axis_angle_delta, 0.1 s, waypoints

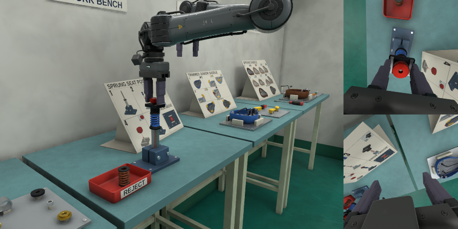R 571 -40 378, 0 0 -100, 0 -100 0, 94. L 292 351 231, 0 -1 -100, 98 18 0, 43. Base. Camera -397 822 376, 76 -60 -23, -62 -79 0

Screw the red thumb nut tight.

right position: 0.0 0.0 0.0
left position: 0.0 0.0 0.1; rotation: 0.04 -0.02 1.00 15.0
base: 0.0 0.0 0.0
